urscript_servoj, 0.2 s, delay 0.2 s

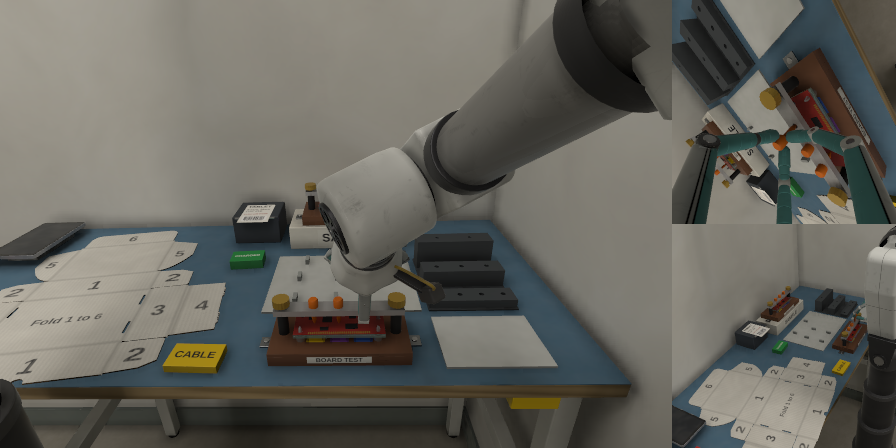R joints 93 127 -137 130 -146 17 92, 271 -416 106, 68 5 -73, -39 87 -30, 12, tips 0 -14 199, 9 5 198, -11 7 199. Torso joints 531. Base. Camera -218 -435 435, 91 11 -41, 10 -99 -4
servoj([1.6182, 2.2118, -2.3872, 2.2658, -2.5512, 0.3008, 1.6032])
rq_move(238)
set_thumb([0.000, -0.014, 0.199])
set_index([0.009, 0.005, 0.198])
set_middle([-0.011, 0.007, 0.199])
set_torso([0.531])
set_base([0.000, 0.000, 0.0000])

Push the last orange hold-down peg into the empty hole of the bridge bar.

servoj([1.6386, 2.2115, -2.4121, 2.2546, -2.5617, 0.2992, 1.6022])
rq_move(255)
set_thumb([0.000, -0.004, 0.196])
set_index([0.004, 0.003, 0.197])
set_middle([-0.001, -0.004, 0.194])
set_base([0.000, 0.000, 0.0001])
